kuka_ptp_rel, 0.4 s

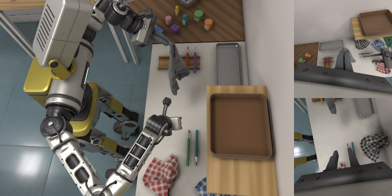R joints 84 51 -84 113 90 -66 -30, 438 -106 217, 16 42 -89, 98 0 17, 30. L joints 121 38 -78 121 82 -98 61, 422 109 466, 71 -1 -71, -25 -94 -24, 2. Torso joints 437. Base. Camera 549 -502 1222, -20 44 -88, 98 10 -17

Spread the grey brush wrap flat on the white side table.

R: PTP_REL {A1 0.28, A2 0.04, A3 -0.25, A4 0.07, A5 0.12, A6 0.11, A7 0.05}
L: PTP_REL {A1 0.10, A2 0.00, A3 0.00, A4 -0.01, A5 0.08, A6 -0.01, A7 0.00}
L: GRIP(4.5)
SET_torso({t1 2.1})
